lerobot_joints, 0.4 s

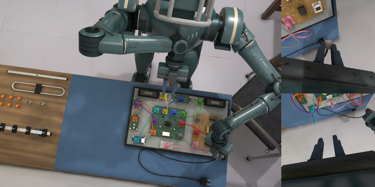R joints 134 15 -90 125 -92 91 111, 358 -2 338, 72 0 -69, 1 100 0, 26. L joints 83 48 -82 101 56 -87 22, 565 262 148, 47 21 -86, 40 81 42, 17. Torso joints 317. Base. Camera 603 -85 1420, -21 -2 -98, -14 99 1
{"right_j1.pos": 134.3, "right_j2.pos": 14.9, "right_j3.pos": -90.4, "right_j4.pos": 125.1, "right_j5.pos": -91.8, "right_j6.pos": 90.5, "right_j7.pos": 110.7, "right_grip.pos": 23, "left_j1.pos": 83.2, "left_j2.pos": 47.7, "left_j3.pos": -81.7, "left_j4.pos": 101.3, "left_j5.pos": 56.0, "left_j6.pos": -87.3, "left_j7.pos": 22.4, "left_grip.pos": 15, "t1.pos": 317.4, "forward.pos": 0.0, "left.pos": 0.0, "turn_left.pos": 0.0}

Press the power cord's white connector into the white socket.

{"right_j1.pos": 134.5, "right_j2.pos": 14.9, "right_j3.pos": -90.2, "right_j4.pos": 124.9, "right_j5.pos": -91.5, "right_j6.pos": 90.6, "right_j7.pos": 110.4, "right_grip.pos": 23, "left_j1.pos": 77.8, "left_j2.pos": 58.2, "left_j3.pos": -81.6, "left_j4.pos": 115.9, "left_j5.pos": 44.5, "left_j6.pos": -78.1, "left_j7.pos": 42.3, "left_grip.pos": 0, "t1.pos": 315.3, "forward.pos": 0.0, "left.pos": 0.0, "turn_left.pos": 0.0}
